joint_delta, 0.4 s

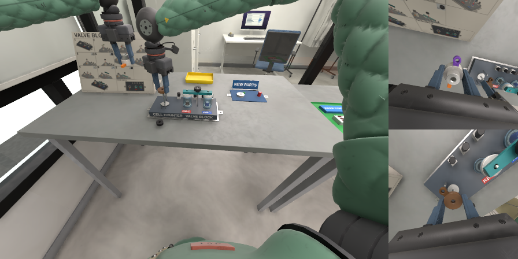R joints 126 23 -114 107 -60 74 -63, 677 33 971, 0 0 -100, -70 -72 0, 41. L joints 113 39 -94 95 -72 98 -138, 795 171 1053, 0 0 -100, -25 -97 0, 41. Torso joints 464. Camera 144 -12 1228, 71 -13 -69, -17 -99 0

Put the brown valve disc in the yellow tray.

R499517498467504525468491 L500499500499500500500492
